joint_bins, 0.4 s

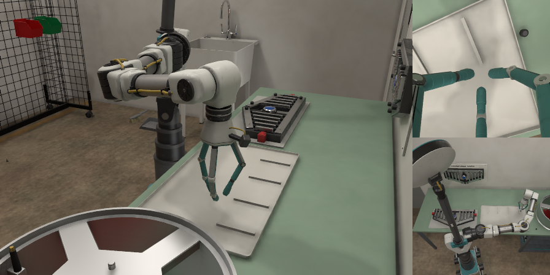R joints 95 104 -77 66 -94 101 -58, 290 -776 106, 0 1 -100, -94 -34 -1, 25, tips 0 -18 200, 16 10 199, -16 10 199. Torso joints 264. Base. Camera 349 -1563 611, -10 91 -41, 99 11 0

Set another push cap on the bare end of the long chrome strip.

118 94 135 35 116 112 87 36 128 128 128 128 128 128 128 128 128 128 128 128 128
